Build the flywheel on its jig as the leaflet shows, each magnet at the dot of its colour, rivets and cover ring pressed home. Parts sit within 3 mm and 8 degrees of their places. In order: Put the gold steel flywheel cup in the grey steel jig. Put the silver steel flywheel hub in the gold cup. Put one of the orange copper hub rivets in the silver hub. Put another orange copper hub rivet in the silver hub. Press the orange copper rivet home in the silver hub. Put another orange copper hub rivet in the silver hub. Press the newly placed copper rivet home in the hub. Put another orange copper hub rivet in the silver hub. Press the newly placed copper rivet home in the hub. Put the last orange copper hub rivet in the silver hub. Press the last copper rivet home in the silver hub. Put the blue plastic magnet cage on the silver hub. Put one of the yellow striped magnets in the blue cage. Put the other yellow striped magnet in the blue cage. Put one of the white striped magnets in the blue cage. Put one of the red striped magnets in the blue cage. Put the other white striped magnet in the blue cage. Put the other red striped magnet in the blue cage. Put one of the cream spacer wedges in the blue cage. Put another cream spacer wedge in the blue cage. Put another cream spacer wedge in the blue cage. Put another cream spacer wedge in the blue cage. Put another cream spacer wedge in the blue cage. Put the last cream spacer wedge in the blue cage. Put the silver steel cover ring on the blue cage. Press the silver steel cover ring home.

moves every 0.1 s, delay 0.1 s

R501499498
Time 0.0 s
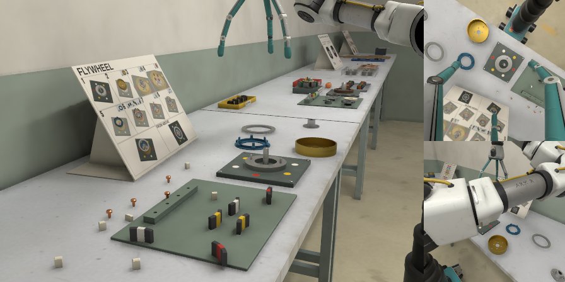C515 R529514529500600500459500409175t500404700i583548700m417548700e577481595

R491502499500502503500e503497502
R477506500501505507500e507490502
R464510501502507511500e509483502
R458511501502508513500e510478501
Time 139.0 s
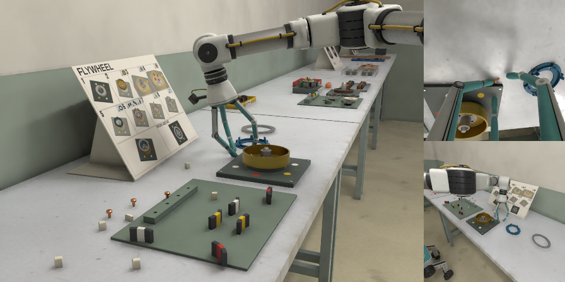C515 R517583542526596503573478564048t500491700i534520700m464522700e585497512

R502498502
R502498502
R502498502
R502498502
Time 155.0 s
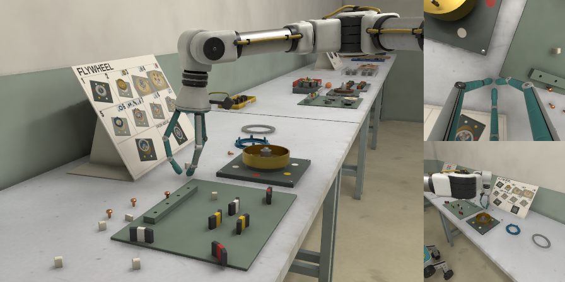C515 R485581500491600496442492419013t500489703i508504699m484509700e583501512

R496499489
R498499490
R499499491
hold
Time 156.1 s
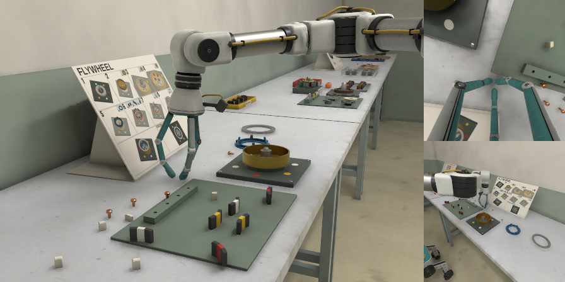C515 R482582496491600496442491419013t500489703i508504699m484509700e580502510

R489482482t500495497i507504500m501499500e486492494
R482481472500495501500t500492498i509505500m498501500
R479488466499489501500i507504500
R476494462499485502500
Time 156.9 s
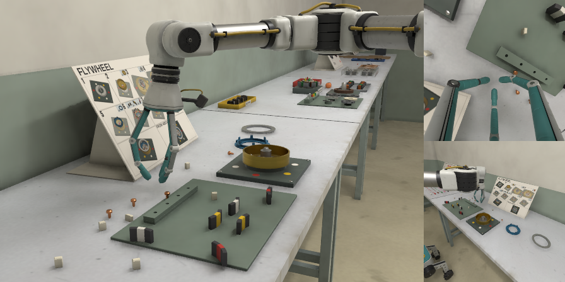C515 R470577479490599492459489410026t500481700i517509700m484509700e568500504

R476498462499484502500
R481500467499488502500
R486502473
R489504477
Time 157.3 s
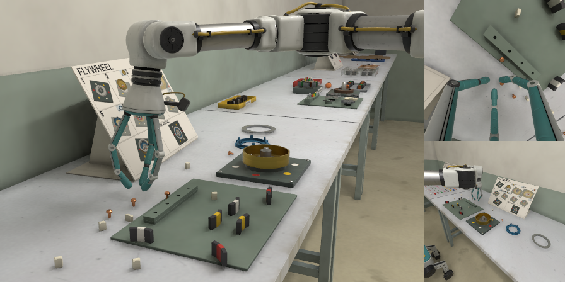C515 R461576465490599488478486403026t500481700i517509700m483509700e558500498

R490504480
R493502486
R497500492
hold
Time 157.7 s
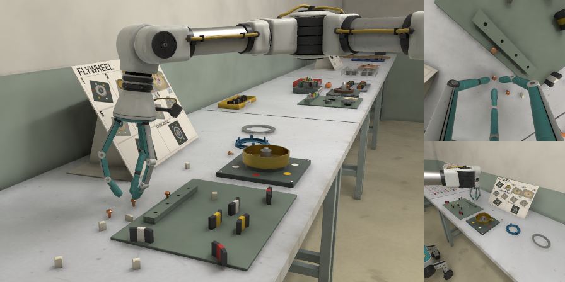C515 R458578459490599488479486403026t500481700i517509700m483509700e554502495

hold
hold
R501501499
R501503499
R501505498e499501500
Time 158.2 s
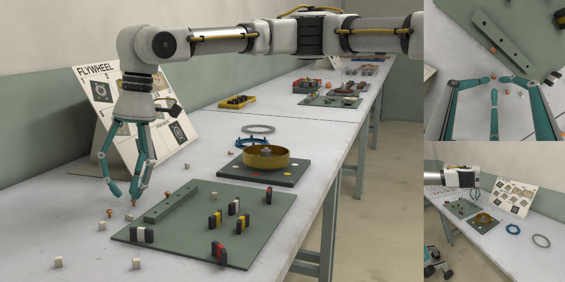C515 R458578459489599488478486403026t500481700i517509700m483509700e554502495

R501506498
R501505498
R501504499
R501503499
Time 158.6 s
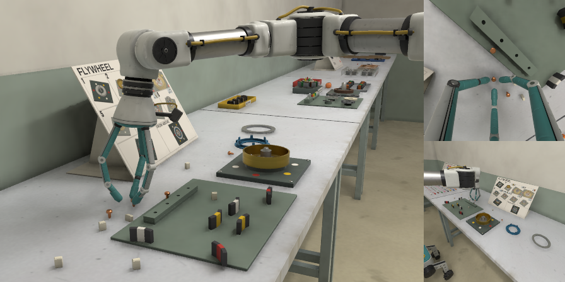C515 R458580459490599488478486403026t500481700i517509700m483509700e554502495

hold
hold
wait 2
Rt500504500i497498500m496503500
hold
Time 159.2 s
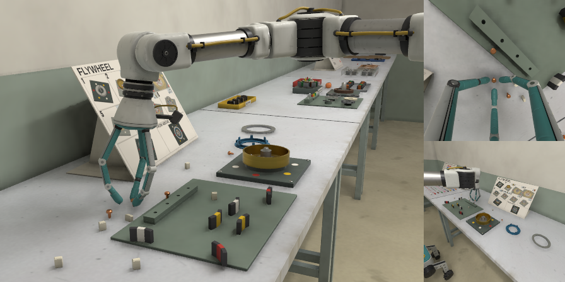C515 R458582459489599488478486403026t500481700i517509700m483509700e554503495

Rm496503500
Rm495502500
Rm495502500
Rm495503500
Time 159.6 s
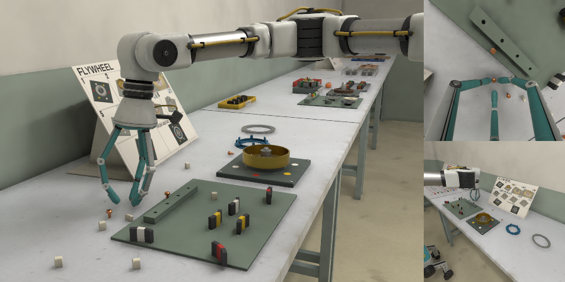C515 R458582459489599488478486403025t500485700i514508699m478513700e554503495

Rm495503500
Rm495503500
Rm495503500
Rm495503500
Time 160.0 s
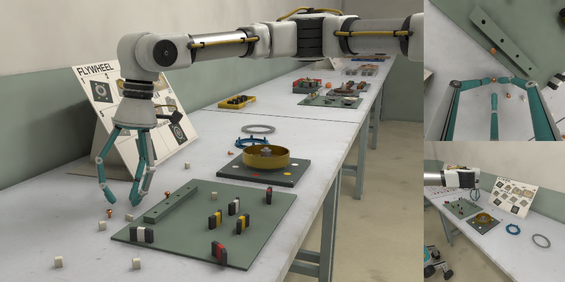C515 R458582459489599488478486403030t500485700i514508699m472516700e554503495

Rm495503500
Rm495503500
Rm495503500
Rm496502500
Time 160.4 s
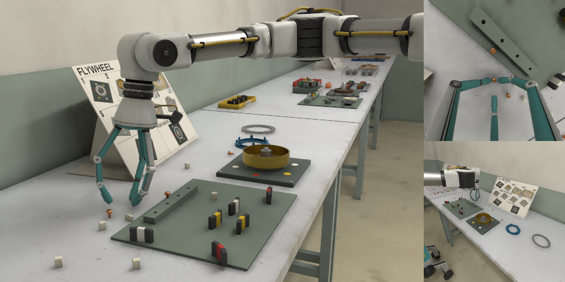C515 R458582459489599488478486403035t500485700i514508699m466520700e554503495

hold
R501498499
hold
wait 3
Rt500504500i496498501
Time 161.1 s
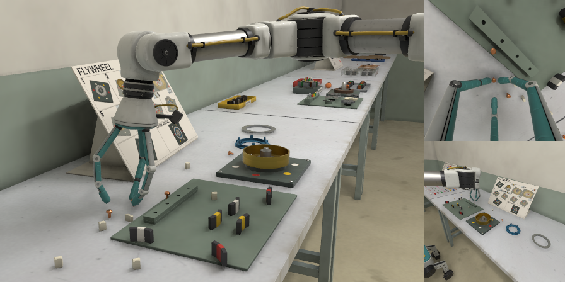C515 R458581459489599488478486403037t500485700i514508699m462522700e554503495

hold
Ri496498500
Rt500502499i494496498
R500499499t500503499i493495498
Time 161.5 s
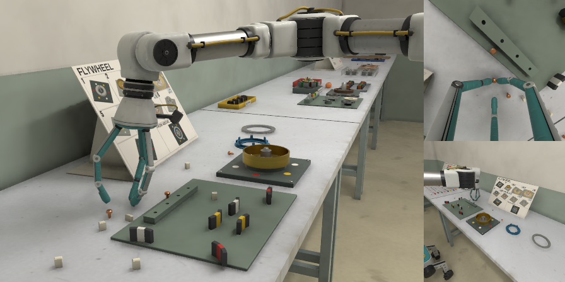C515 R458581459489599488478486403034t500488700i511507701m462522700e554503495

Rt500505498i493495497
Ri494494498
Rt500506498i495493498
Rt500507498i496491497
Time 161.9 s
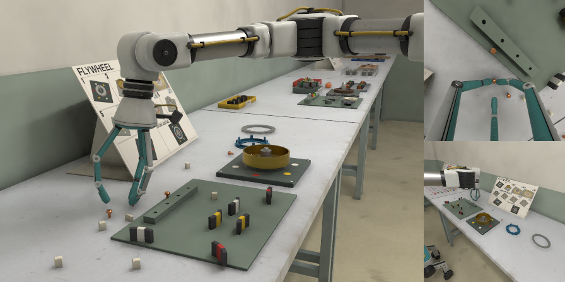C515 R458581459489599488478486403032t500488700i508507700m462522700e554503495

hold
hold
R501496499
R501494499
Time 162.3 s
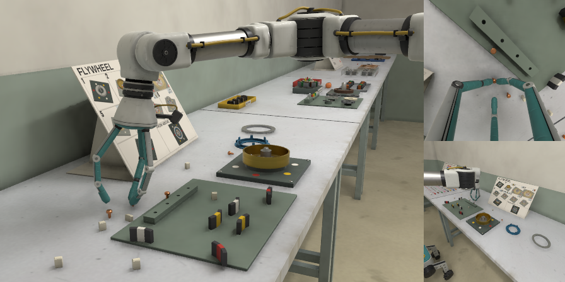C515 R458581459489599488478486403031t500490699i510506700m462522700e554503495

R501492499
R500492499t500495502i496502500
R500492499t500492503i494503500
R500492499t500492502i493503499
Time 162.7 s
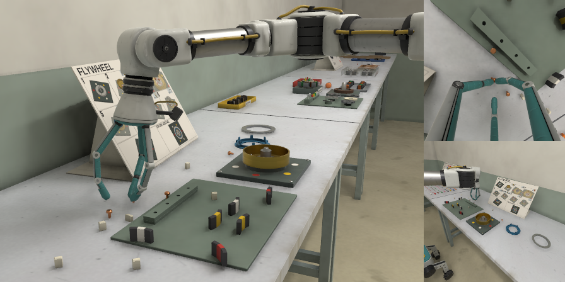C515 R458580459489599488478486403029t500491699i509504700m462522700e554502495

R501494498t500498500i498500500
Rt500503499i502499500
Rt500505499i504498501
Ri503499500
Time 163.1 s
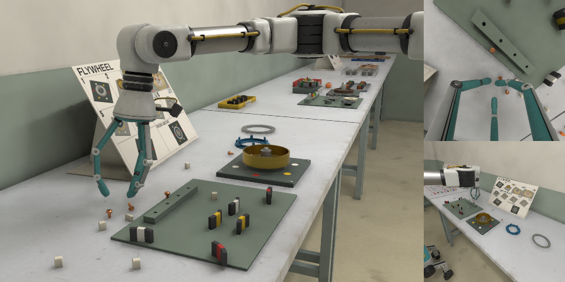C515 R458578459489599488478486403031t500486700i505505699m462522700e554501495

hold
hold
hold
hold
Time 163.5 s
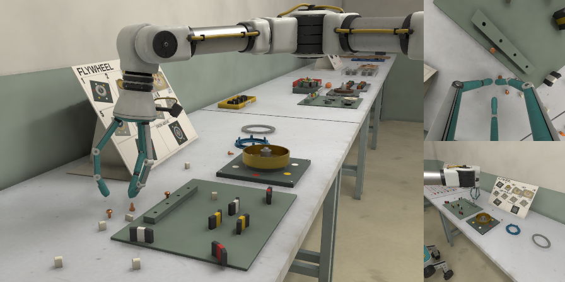C515 R458578459489599488478486403030t500489700i507504699m462522700e554501495

hold
R501498494502500498500t500492499i510505500m521488499
R502498490505500496500
R503498486507500494500t500494500
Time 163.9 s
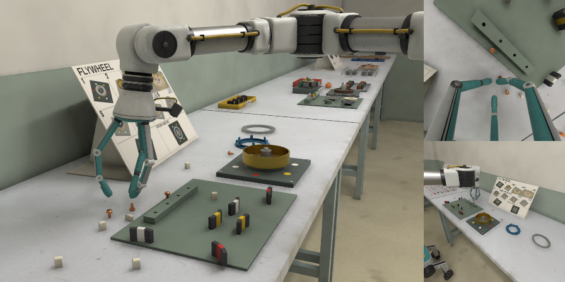C515 R459578458491599489478487403028t500484699i512507699m473516700e554501495

R503498485507500494500
R503497485507500494500m502499500
R503498486507500494500
R502498489
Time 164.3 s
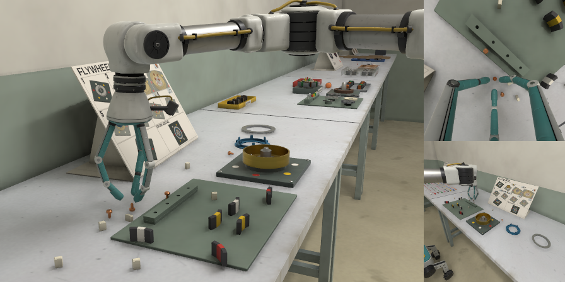C515 R460578455497600496478495403026t500481700i517509699m483510699e549499490

hold
hold
hold
hold
hold
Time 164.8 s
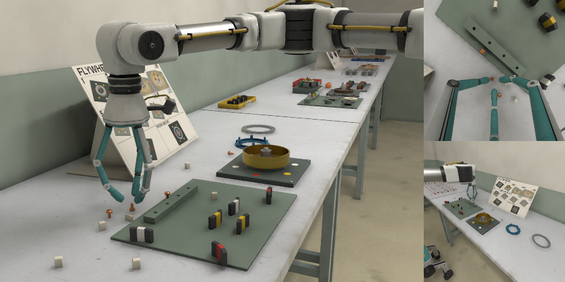C515 R460577453500600500478500403026t500481700i517509699m483510699e546498487

R501500501
R501501502
R501503504
R501503504
R501504502
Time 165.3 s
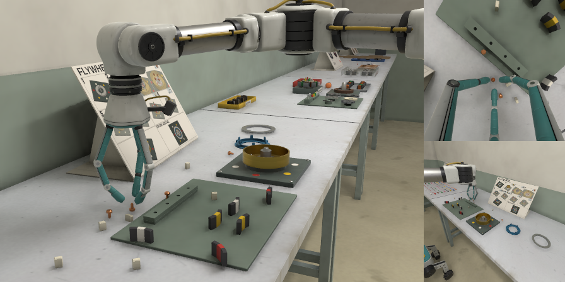C515 R460578453500600500478500403026t500481700i517509699m483510699e546499488

R501505500
R501506499
R500506499e498501498
R500505499
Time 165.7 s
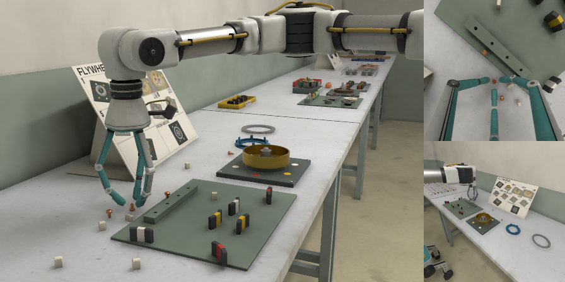C515 R461580454500600500478500403026t500481700i517509699m483510699e546500488

R500505499
hold
hold
hold
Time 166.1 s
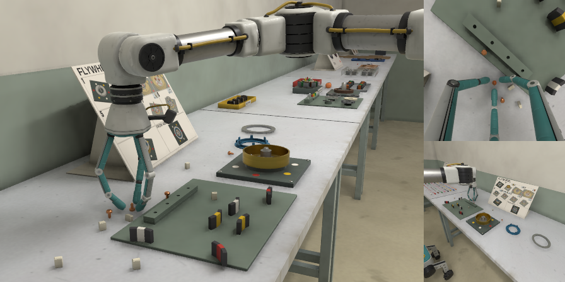C515 R460582454500600500478500403026t500481700i517509699m483510699e546500488

hold
R501499499
hold
R501500499
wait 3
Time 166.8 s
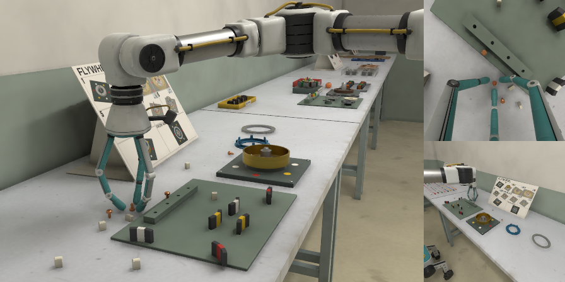C515 R460583455500600500478500403026t500481700i517509699m483510699e546500488

R500499499
hold
R500500499
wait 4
R501499499
hold
hold
hold
R500500498
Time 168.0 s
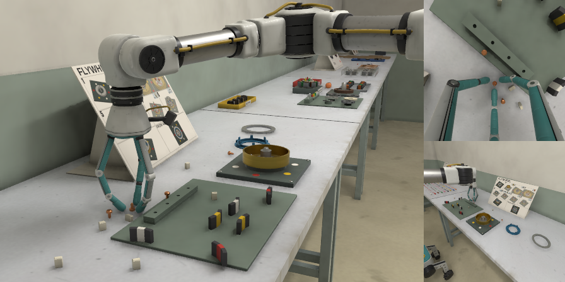C515 R460583455500600500478500403026t500481700i517509699m483510699e546500488

hold
hold
R501499499
R501499499
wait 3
R501500499
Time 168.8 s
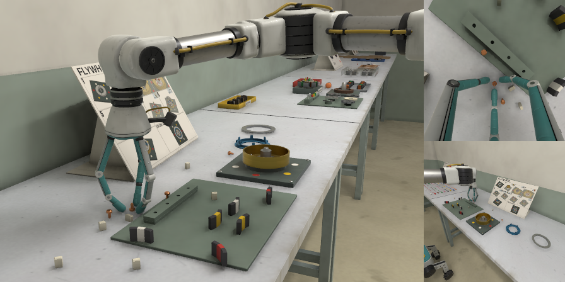C515 R460584454500600500478500403026t500481700i517509699m483510699e546501488

hold
hold
hold
Rt500499500
hold
hold
R500500499
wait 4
R499499498
Ri500501500
Ri499501501
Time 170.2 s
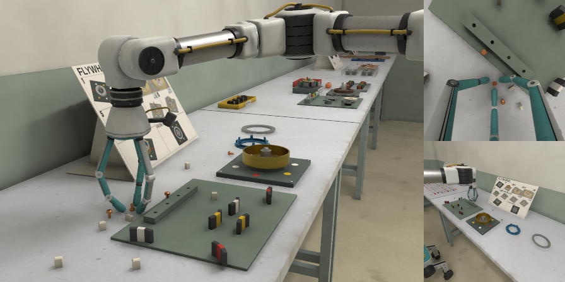C515 R460584454500600500478500403026t500481699i517509699m483510699e546501488

hold
hold
Rt500505500i495498500m504498500
Ri495497500
Rt500505500i495497500
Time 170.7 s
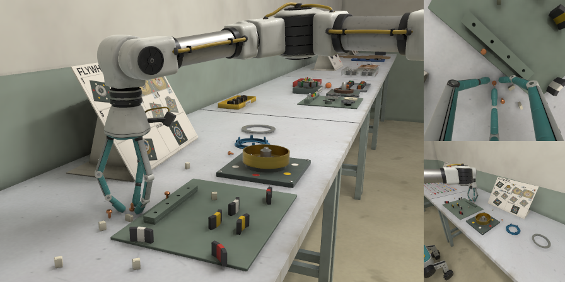C515 R460584454500600500478500403021t500483700i514509700m485509699e546501487

Rt500505500i495497500m504498500
Rt500505500i495497500
Rt500505500i495497500m503498500
Rt500505500i495497500m503498500
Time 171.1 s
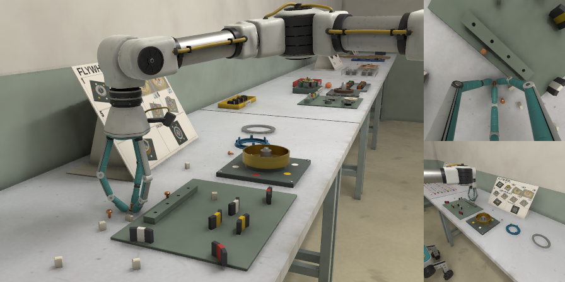C515 R460584454500600500478500403010t500489700i509505700m490506699e546501487

Rt500500499i500500499m503498501
Rt500499499i500500499m504498500
Rt500506498i494496497m504498498
Rt500510497i488493496m508495496
hold
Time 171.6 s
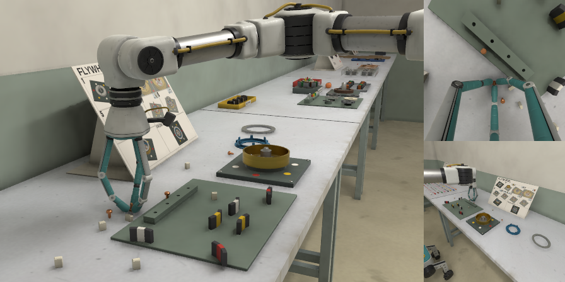C515 R460584454500600500478500403007t500490699i509505699m492505700e546501487

Rt500507498i490494497
hold
Rt500507498i491494496m507496497
Rt500508497i489494495m508495496
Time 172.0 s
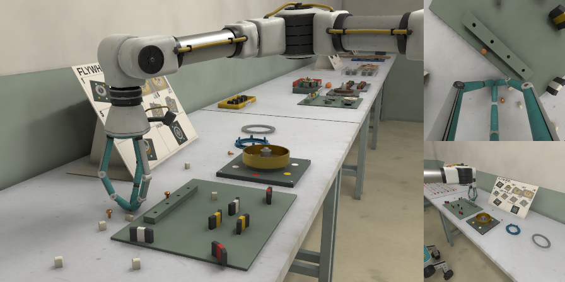C515 R460583454500600500478500403000t500493699i505503699m494504698e546501487

Rt500509497i488493495m510494496
hold
hold
R500499499
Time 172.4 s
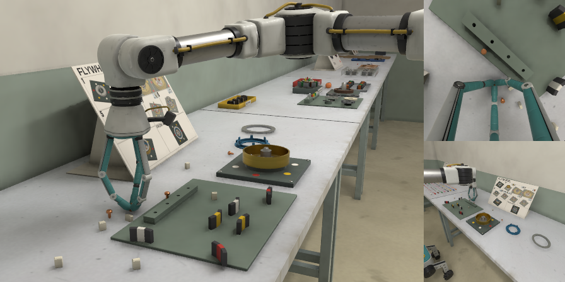C515 R460583454500600500478500403000t500494698i505503699m494504698e546501487

R501497499
R501495499
R501494499
Rt500507498i490493496m508495497
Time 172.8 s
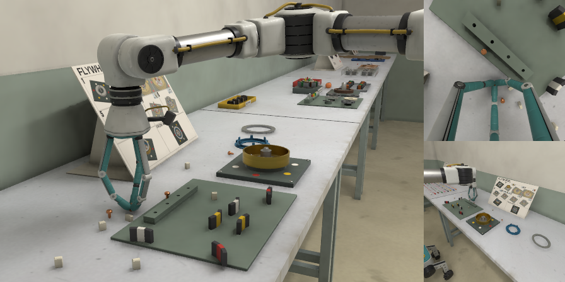C515 R460583454500600500478500403000t500495698i505504699m494504698e546500487

hold
Rt500506498i490493495m509495496
R500498499
hold
hold
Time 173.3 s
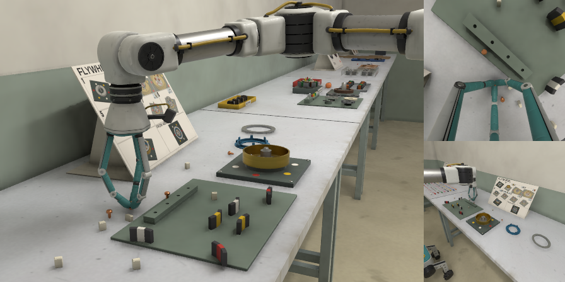C515 R460582454500600500478500403000t500495698i505504699m494504698e546500488

hold
R502498503
R504498508
R505497512
R506497513500501500500
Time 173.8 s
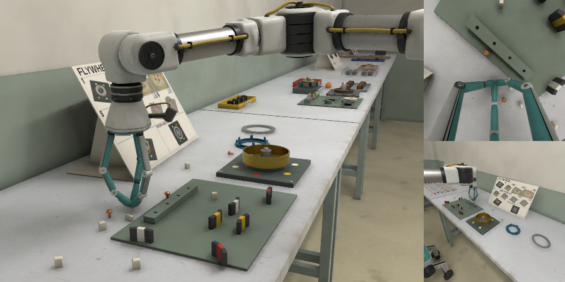C515 R460582455500600500478500403000t500495698i505504699m494504698e547500488

R508498517500507500500
R512498523501513500500
R515499528501518500500
R516499529500520500500e518498515
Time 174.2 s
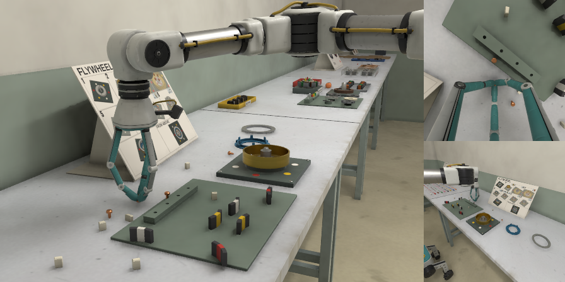C515 R463581463500600500469500405000t500495698i505504699m494504698e550500492

R515499530500520500500
R515499530500520500500
R515499530500520500500
R516499530500520500500
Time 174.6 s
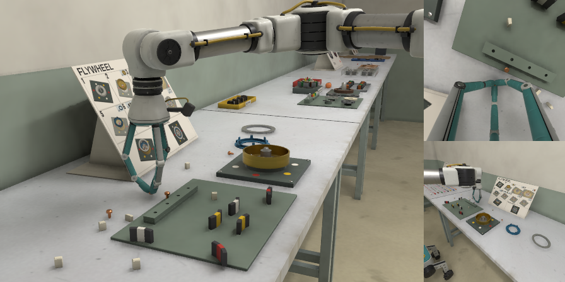C515 R468581473500600500448500415000t500495698i505504699m494504698e556499497

R515499530500521500500
R515499530500520500500
R515499529500520500500
R515499529501519500500e516499510
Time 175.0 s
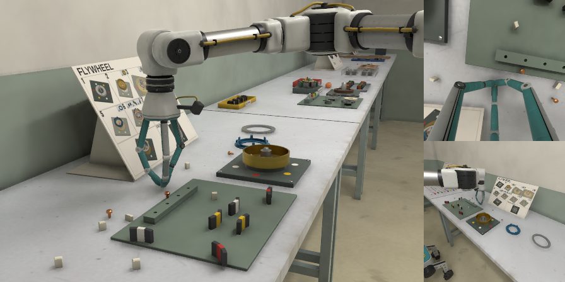C515 R473582484500600500429500430000t500495698i505504699m494504698e563500502

R513499523501514500500
R509499516
R506499511
R505499508
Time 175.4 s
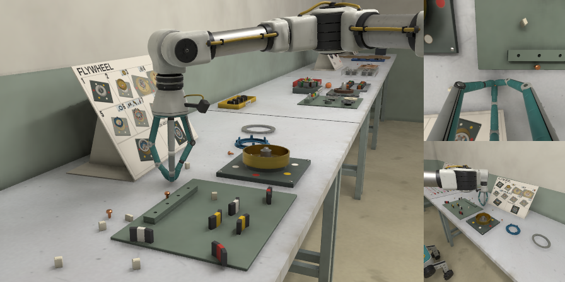C515 R477582492500600500419500441000t500495698i505504699m494504698e568499505

R503499505
R502499502
hold
hold
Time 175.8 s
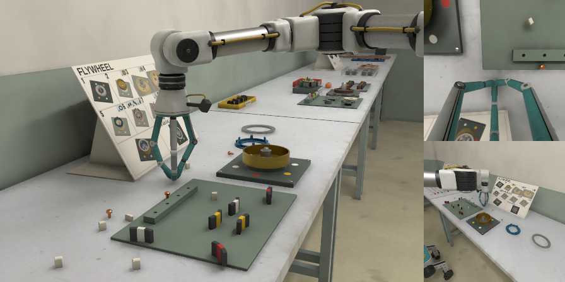C515 R478582494500600501419500441000t500495698i505504699m494504698e569499505

hold
R501500498
R501501499
hold
R501500499
hold
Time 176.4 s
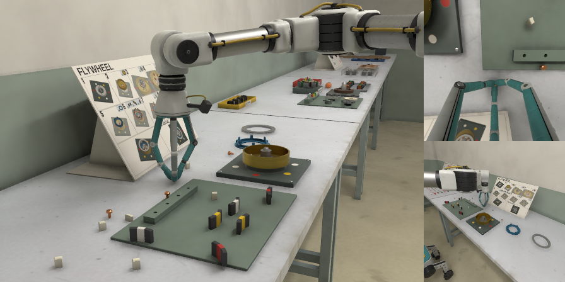C515 R478582494500600501419500441000t500495698i505504699m494504698e569500506

hold
R500500498
hold
hold
R501499499
